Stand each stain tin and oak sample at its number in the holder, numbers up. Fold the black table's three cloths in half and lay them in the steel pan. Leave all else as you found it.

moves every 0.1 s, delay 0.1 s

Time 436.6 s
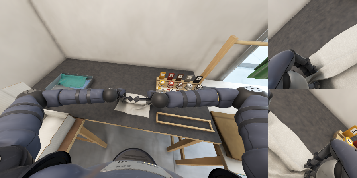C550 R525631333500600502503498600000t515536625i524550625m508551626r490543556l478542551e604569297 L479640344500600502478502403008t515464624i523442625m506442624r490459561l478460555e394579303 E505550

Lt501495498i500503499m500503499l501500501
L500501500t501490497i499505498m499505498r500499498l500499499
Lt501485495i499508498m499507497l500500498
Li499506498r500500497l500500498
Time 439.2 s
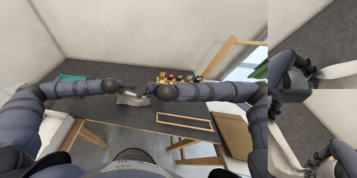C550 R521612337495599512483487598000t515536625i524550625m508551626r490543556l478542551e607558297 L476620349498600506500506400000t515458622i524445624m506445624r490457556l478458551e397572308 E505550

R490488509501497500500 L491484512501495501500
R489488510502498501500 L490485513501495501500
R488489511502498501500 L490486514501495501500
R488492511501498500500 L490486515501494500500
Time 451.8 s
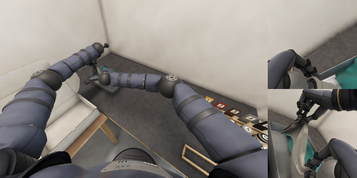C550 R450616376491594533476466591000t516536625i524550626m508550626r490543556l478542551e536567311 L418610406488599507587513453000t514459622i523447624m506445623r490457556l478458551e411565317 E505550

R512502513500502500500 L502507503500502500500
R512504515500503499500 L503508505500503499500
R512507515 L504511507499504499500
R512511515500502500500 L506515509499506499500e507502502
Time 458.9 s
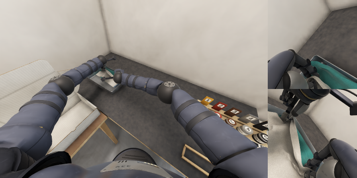C550 R466633395495594533484466593000t516536625i524550626m508550626r490543556l478542551e536575309 L430632424491598516546519413000t515459622i523447624m506446623r490457556l478458551e420574319 E505550

R503506504 L503507504502505500500
R502505503 L502507504501505500500
R502505503 L502506504501504500500
L502504502
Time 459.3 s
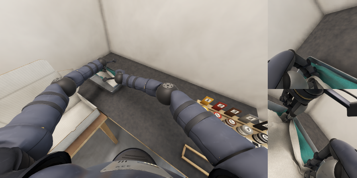C550 R468635397495594533484466593000t516536625i524550626m508550626r490543556l478542551e535576309 L431635426492598519540520411000t515459622i523447624m506446623r490457556l478458551e422576319 E505550

hold
hold
hold
Rt501521492i497490495m497491495r500500501 Lt502489496i499505498m500505498
Rt500512496i499497499m498498498r500499502l501499503 Lt501496499i500500499m500501500r500500503l500500502
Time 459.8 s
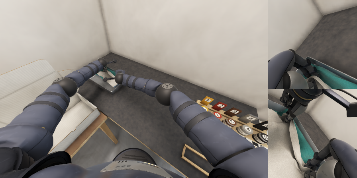C550 R468635397495594533484466593000t515536625i524550626m507550626r490543556l478542551e534576309 L431635426492598519539521411000t515459622i523447624m506446623r490457556l478458551e422576319 E505550

Rt500502498i500508500m499506499r500498505l501498507 Lt501504502i500496501m500496502r500503505l501503505
Rt500497500i500511501m501509500r500498508l500499505 Lt500507502i500494501m500495502r500502505l501503507
Rt500496500i500512500m500508500l500499503 Lt500508502m500495501
Ri500505499r500499505l500500502 Lt500505501r500500502l500500504
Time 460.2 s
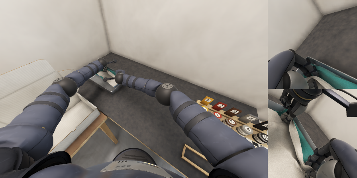C550 R468636397495594533484466593009t515535624i524560626m506559625r490541564l478540557e534576309 L431635426492598519540521411009t515465624i523441625m506441625r490459562l479461557e422576319 E505550

Ri500499499m500501500r500500502 Lt500501500m500499500r500500502l500500502
Rl500500502 Lr500500502
Rt500496500i500502500m500503500r500500501 Lt500504500i500496500m500496500r500500502
R501500500m500504500 L501500501r500500502
R501500501t500493500i500508500m500507500 Lt500508500i500493500m500493500r500500502
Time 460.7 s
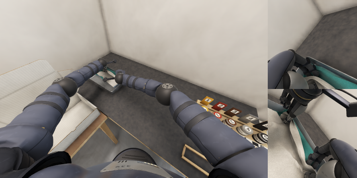C550 R468635397495594533484466593014t515532625i524561625m506561625r490540566l478540559e535576309 L431635426492598519540521411015t515468624i523438625m506438625r490459564l478461559e422576319 E505550

R501499501i500506500 L501499501
Rt500494500i500506500m500506500 L501498501t500506500i500494500m500494500
R501498501 L501497501
R501496501 L501496501
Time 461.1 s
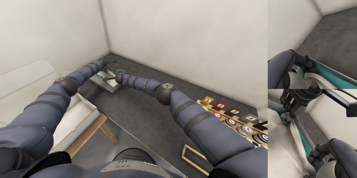C550 R468635397495594533484466593028t515525625i524569625m506568625r490540566l478540559e535576309 L432635427492598519540521411029t515475624i523432625m506431625r490459566l478461559e423576319 E505550

R501495501 L501495501
R500493501 L501493500
R501491501 L500491500
R501489500 L500489501
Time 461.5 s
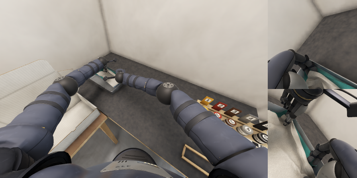C550 R468633398495594533484466593031t515524625i524570625m506570625r490540566l478540559e536574309 L432633427492598519540521411031t515476624i523430625m506430625r490459566l478461559e422575319 E505550

R501488500 L501487500e495490501
R500487500 L501486499e493491500
R500486499 L499486499e494494500
R499486498 L499487499
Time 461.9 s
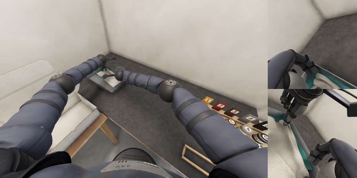C550 R468628398495594534484466593031t515524625i524570625m506570625r490540566l478540559e538571311 L432627427492598519540521411031t515476624i523430625m506430625r490459566l478461559e420572319 E505550

R499487498 L498488498
R499490498 L499490498
R499492499 L499492498
R499495499 L499495499
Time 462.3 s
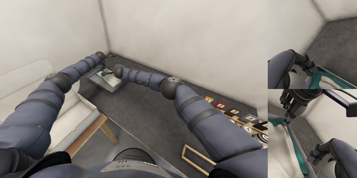C550 R468623397495594534484466593031t515524625i524570625m506570625r490540566l478540559e539569312 L431622426492598519539521411031t515476624i523430625m506430625r490459566l478461559e417570319 E505550

hold
L500499500
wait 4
L501500500
hold
L501499499
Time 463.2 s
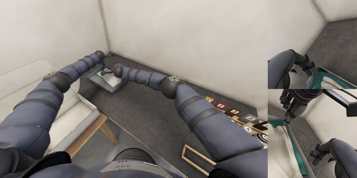C550 R468622397495594533484466593031t515524625i524570625m506570625r490540566l478540559e539569312 L431621426492598519540521411031t515476624i523430625m506430625r490459566l478461559e417570319 E505550

hold
hold
R505498493 L498501499500498500500t500495500i500504500m500504500
R511496488500499500500 L497502498500496500500t500494500i500510500m500511500
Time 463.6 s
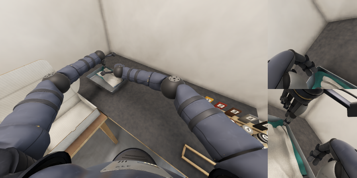C550 R468622397495594533484466593031t515524625i524570625m506570625r490540566l478540559e541569312 L431621426492598519540521411031t515476624i523430625m506430625r490459566l478461559e417570319 E505550

R514495487 L498502496499495500500t500494500m500510500
R514494486499499500500 L498502496499494500500t500495500i500505500m500505500
R513495486499499500500 L497502497499494500500t500496500i500503500m500502500
R513495486499499500500e523500501 L496502496499494500500t500498500i501500500
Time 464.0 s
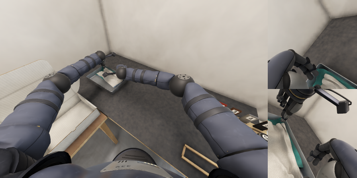C550 R473619391494594533483466593031t515524625i524570625m506570625r490540566l478540559e552567314 L430622425491598517547520414015t515469624i523439625m506440625r490459566l478461559e418570319 E505550

R513496486499498500500 L496502496500494500500t500496499i500503499m500503499
R513496486 L496503496500495500500t500497500i500503500m500504500
R513494486499498500500 L497508496499496500500t500497499i499501500m500501499
R513493485498498499500 L496513496499497500500t501491497i499504499m500503498r500500498l500500498
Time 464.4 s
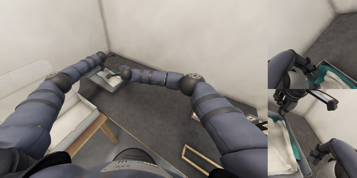C550 R479618384493594532481467592031t515524625i524570625m506570625r490540566l478540559e562566314 L428624423490598516554519418008t515465624i524442625m506443625r490459566l478461559e418571319 E505550

R513493484498498499500 L496516496500498500500t500499500i500501500m500501500r500501500l501500500
R512494485499498500500 L496515496500498500500t500494498i500503499m500504499r500500499l501500499
R508496489 L498514497500499500500t501490497i499505498m499506498r500500497l501499498
R504498494 L500513498500501500500t500501501i500500501m500499501r500500501l500500501
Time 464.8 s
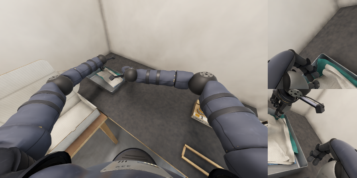C550 R485615378493595531478468592031t515524625i524570625m506570625r490540566l478540559e570564313 L426630421489598515557519420000t515460623i523445624m506445624r490460565l479461559e419574318 E505550

R502499498 L500513499500503500500t500502501i500499501m500499501r500500501l500500501
R501500498 L499511500t499506502i501498501m500496502r500500503l500500502
L499508500500502501500m500498501l500500501
L501505500
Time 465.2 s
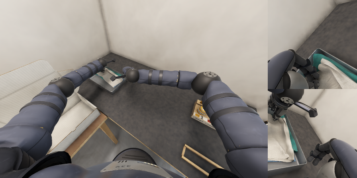C550 R485614376493595530478469592031t515524625i524570625m506570625r490540566l478540559e571564313 L426636421489598515554519418002t515461623i523444625m506444625r490460566l479461559e419576318 E505550

L501503501500501500500t500501501
L501503501
L502502502501502500500
L503500503501503500500
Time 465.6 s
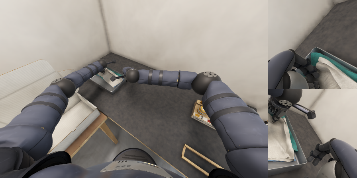C550 R485615376493595530478469592031t515524625i524570625m506570625r490540566l478540559e570564313 L427637421489598516553519417004t515463624i524444625m506444625r490460566l479461560e420577318 E505550

L502499503500503500500
L503499504500503500500
L503500504501503500500
L503500504
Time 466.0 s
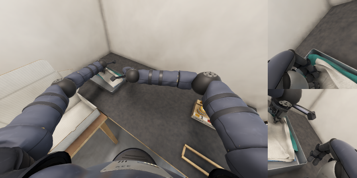C550 R485615376493595530478469592031t515524625i524570625m506570625r490540566l478540559e571564313 L428637423490598517549519415004t515463625i524444625m506444625r490460566l479461560e421577318 E505550

L502500503501502500500
L503499503501503500500
L502500503500503501500
L503500504500503501500
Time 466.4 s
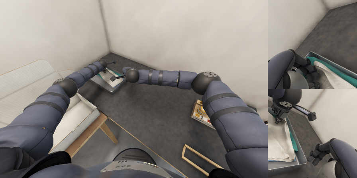C550 R485615376493595530478469592031t515524625i524570625m506570625r490540566l478540559e571564313 L429637425490598518545521413004t515463625i524444625m506444625r490460566l479461560e422577319 E505550

hold
hold
hold
hold
Rt500497500i500503500m500503500 L499497500
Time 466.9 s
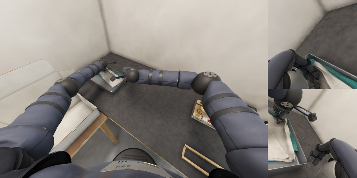C550 R485615376493595530478469592031t515524625i524570625m506570625r490540566l478540559e571564313 L429637425490598518543521412004t515463625i524444625m506444625r490460566l479461560e423577319 E505550

L500494500500499499500
R501499500499499500500m500502500 L500492500
Rt500497500i500503500m500503500 L500491499500498499500t500504500i500496500m500496500e496494501
R501498499t500492500i500508500m500508500 L500488498500497499500t500508500i500491500m500492500e494491501
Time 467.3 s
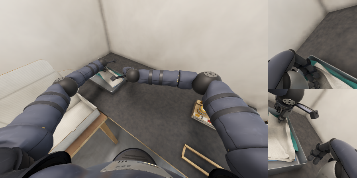C550 R485614376492595529477470593037t515521625i524573625m506573625r490540566l478540559e571564313 L429634425491598518545520413006t515463625i524443625m506443625r490460566l479461560e422575319 E505550

R501497497 L502483498499496500500i500492500
R502497497 L502481497499495500500t500505500
R503497497 L504481496499496499500t500503500i500498500m500497500
R503496496t500491500i500509500m500509500 L503481495499497499500t500510500i500490500m500490500
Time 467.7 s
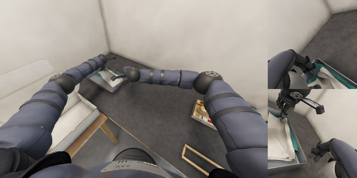C550 R486613375492595529477470593052t515514625i524580625m506581625r490540566l478540559e572563313 L430626424491598517551519416021t515471624i524435625m506435625r490460566l479461560e420571319 E505550

R502495495t500489500i500511500m500510500 L505482494499498500500t500516500i500484500m500484500
R503496495i500509500 L505483493499498500500
R503496494 L505483493i500493500
R503496494 L505483493499499499500
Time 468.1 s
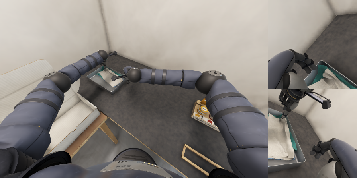C550 R487611373492595530477470593072t515503625i524591625m506590625r490540566l478540559e574562312 L432619421491598516553518417051t515486625i524420625m506420625r490460566l479461560e417569319 E505550

R502495495t500496500i500504500m500504500 L506484493499499499500t500502500i500499500m500499500
R502496496t500489500i500510500m500511500 L506485493t500510500i500491500m500491500
R503497496 L507488493t500516500i500484500m500485500
R503497496 L507489492500501500500
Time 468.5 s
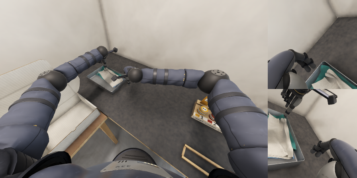C550 R488610371492595529477470593091t515494625i524600626m507599626r490540566l478540559e576561312 L435612418491598515554517418068t515495625i524411625m506412626r490460566l479461560e414566319 E505550

R502496496 L508489492500502500500
R502496496 L507489492500502500500
R502497496 L507491493m500499500
R501498497 L504494496499501500500
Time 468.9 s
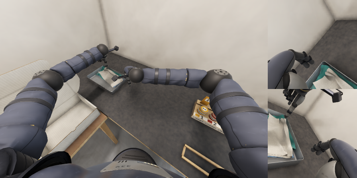C550 R489608369492595529477470593094t515492624i524601625m507601625r490540566l478540559e577560312 L438608415492598515552518417084t515503624i524404625m506405625r490460566l479461560e411565318 E505550

hold
hold
hold
R500500500 B499500496
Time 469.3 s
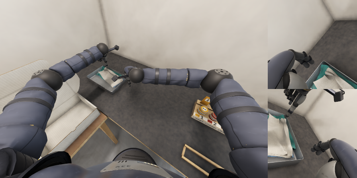C550 R489608369492595529477470593094t515492624i524601625m507601625r490540566l478540559e577560312 L438607414492599515552517416084t515503624i524404625m506404625r490460566l479461560e411565318 E505550

B495500485
B489500469
R503499499 L503498498 B483501454
B479501441
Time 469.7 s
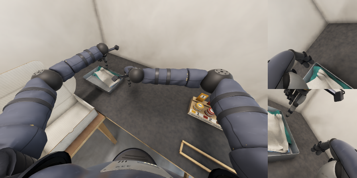C550 R490608369493595529477470593094t515492624i524601625m507601625r490540566l478540559e578560311 L439608414492599514552516416084t515503624i524404625m506404625r490460566l479461560e412565317 E505550

L504498498 B477501434
R501499499 B475502430
B475502430
R500500499 L500500500 B477502436
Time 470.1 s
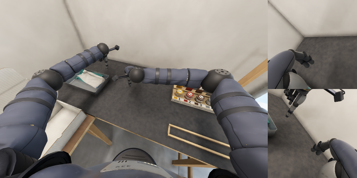C550 R490608369492595529477470593094t515492624i524601625m507601625r490540566l478540559e578560312 L439608414492599515552517416084t515503624i524404625m506404625r490460566l479461560e412565318 E505550

B480501445
R499500500 L499500500 B484501456
R498500501500500499500 B489501470
R497501501 L497501501 B495500487
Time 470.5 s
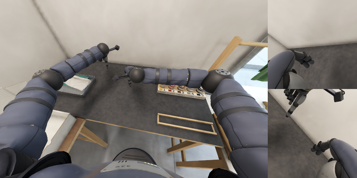C550 R490608369493595530477469592094t515492624i524601625m507601625r490540566l478540559e577560312 L439607415491599515552517416084t515503624i524404625m506404625r490460566l479461560e411565319 E505550

R497501501 L496501501500500500500
Le497496499
L499501500
hold
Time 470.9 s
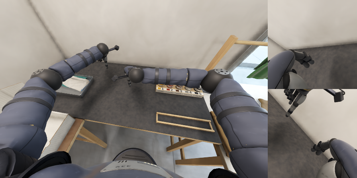C550 R490608369493595529477470593094t515492624i524601625m507601625r490540566l478540559e577560312 L438607414491599515552517416084t515503624i524404625m506404625r490460566l479461560e412564318 E505550

R501499499
hold
hold
R502501497499501500500i500501500 L502501495500502500500m500499500
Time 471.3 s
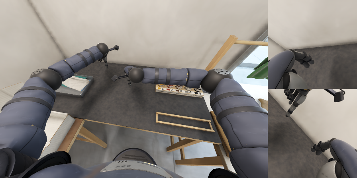C550 R489608369493595530477470593094t515492624i524601625m507601625r490540566l478540559e577560312 L438607414491599515552517416084t515503624i524404625m506404625r490460566l479461560e411564318 E505550

R506502492m500501500 L505500488499504500500t500501500i500499500
R510502488498502500500 L507500481499505500500m500499500
R512503485497503500500t500499500 L509501477499506500500t500502500i500498500m500498500
R513504483497503499500 L510502474498508499500
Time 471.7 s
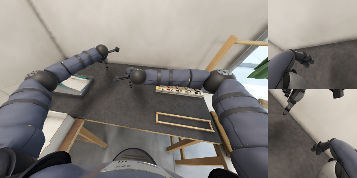C550 R493609365494596527480472594095t515492624i524602625m507602625r490540566l478540559e580560311 L441608407492599514545516412086t515504624i524403625m506403625r490460566l479461560e405565315 E505550

R514505482497503499500i500501500m500501500 L510502473498509499500t500502500i500498500m500497500
R514505481496504500500 L510502471498509500500m500498500
R515505481496504500500t500499500m500501500 L511502470498509500500t500502500i500498500m500498500e483498489
R515505481496504499500m500501500 L512502471498509499500
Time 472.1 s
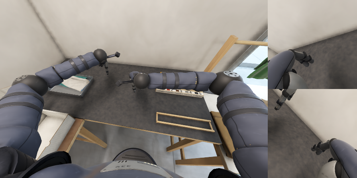C550 R500611356496597522485477596096t515491624i524603625m507603625r490540566l478540559e586561309 L446609394494599513533514407091t515506624i524400625m506400625r490460566l479461560e397565310 E505550

R515505481496504499500i500501500m500501500 L512502471498509499500t500502500i500498500m500498500
R514505482496503499500 L511503471498509499500
R515505482496503499500t500499500m500501500 L511502471497509500500t501502500i500498500m500498500
R515505481496504500500 L512502472497509500500
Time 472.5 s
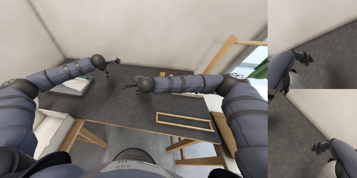C550 R506614348498599517490483598096t515490624i524603625m507604626r490540566l478540559e590562307 L451610381497599511520511403096t515509624i524398625m506398626r490460566l479461560e391566305 E505550

R515505481496504500500t501499500i500502500m500502500 L512502472498509499500t500501500i500498500m500498500
R515505482496504499500 L511502471498509499500t500501500
R515505482496504499500t500499500i500502499 L511502470498509500500t500502500i500499500m500497500e491497492
R514505481497503499500 L511502471498509500500m500498500e492496493
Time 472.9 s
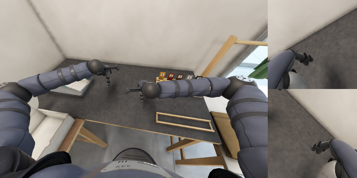C550 R513616339499599512496488599096t515489623i524604625m507605626r490540566l478540559e595563304 L456611369499600508506509401096t515510624i524396625m506396626r490460566l479461560e387566301 E505550

R515505481497503500500t500499500i500502500m500501500 L511502472498508499500t500502500i500499500m500498500
R514505483496504500500 L511502474498508499500
R512505485496503499500t500499500 L509502477498507500500t500501500m500499500
R509503488497502499500 L507501481499506500500i500499500
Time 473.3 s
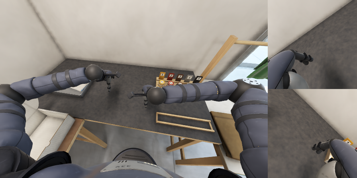C550 R519618332500600507501493600096t515488623i524604625m507606626r490540566l478540559e599564302 L461612357500600506495506400096t515512623i524395625m506394626r490460566l479461560e384566298 E505550

R507502491498502500500 L505501486499505500500
R504501495 L503501492
hold
hold
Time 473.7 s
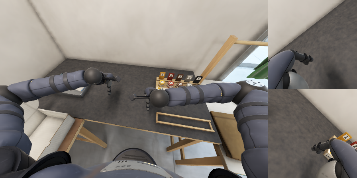C550 R521619329500600505503495600096t515488623i524604625m507606626r490540566l478540559e601564301 L462612353500600506490506401096t515512623i524396625m506394626r490460566l479461560e383566297 E505550

hold
hold
hold
hold
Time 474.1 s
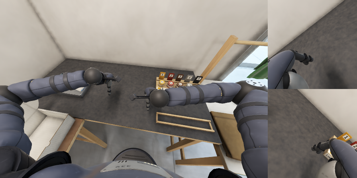C550 R521619329500600505503495600096t515488623i524604625m507606626r490540566l478540559e601564301 L462612353500600505490505401096t515512623i524396625m506394626r490460566l479461560e383566297 E505550

hold
hold
hold
hold
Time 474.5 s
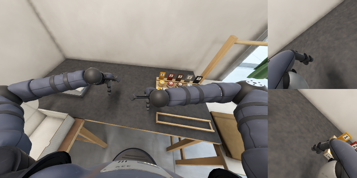C550 R521619329500600505503495600096t515488623i524604625m507606626r490540566l478540559e601564301 L462612353500600505490505401096t515512623i524396625m506394626r490460566l479461560e383566297 E505550

done
